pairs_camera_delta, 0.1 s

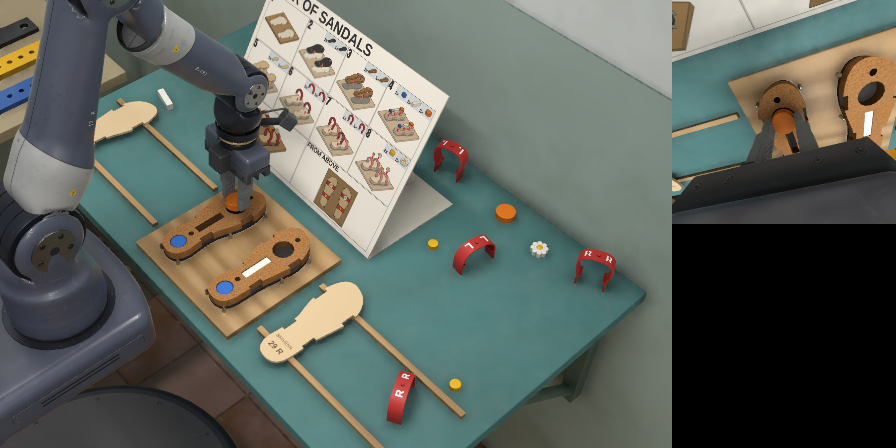R -164 -46 1542, -9 72 69, 66 56 -50, 30. Base. Camera 1176, 0 -67 -75

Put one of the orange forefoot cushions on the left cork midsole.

position x=+1 y=+3 z=+5 grip=-6 | base forward=+0 left=+0 turn_left=+0.0
